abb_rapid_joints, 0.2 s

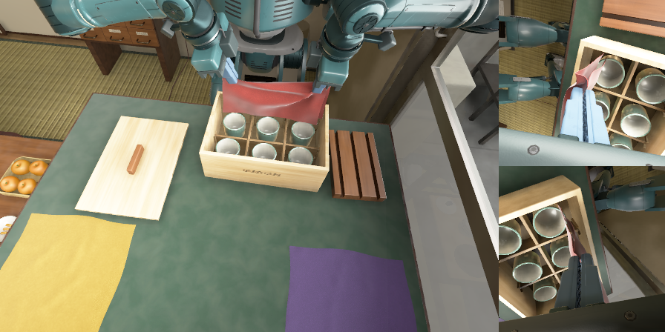R joints 94 31 -73 107 -63 91 -5, 355 -34 936, -24 31 -92, -96 4 27, 2. L joints 109 44 -90 109 -57 102 -22, 356 159 935, -27 -4 -96, 96 -2 -27, 2. Torso joints 236. Base. Camera 828 56 1342, -52 -5 -85, -12 99 2
T_ROB_R: MoveAbsJ [94.3,31.2,-73.5,106.8,-62.9,91.5,-5.2], vmax, fine, tool0;
T_ROB_R: g_MoveTo 1.8;
T_ROB_L: MoveAbsJ [109.3,44.0,-90.4,108.9,-57.1,101.6,-22.4], vmax, fine, tool0;
T_ROB_L: g_MoveTo 1.8;
Set_torso [236.0];
Set_base [0.0,0.0,0.0];

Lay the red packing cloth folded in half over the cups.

T_ROB_R: MoveAbsJ [93.3,31.6,-73.7,106.6,-62.6,91.4,-6.0], vmax, fine, tool0;
T_ROB_R: g_MoveTo 0.0;
T_ROB_L: MoveAbsJ [108.3,43.9,-90.8,108.5,-57.0,101.3,-22.8], vmax, fine, tool0;
T_ROB_L: g_MoveTo 0.0;
Set_base [0.1,0.1,0.0];
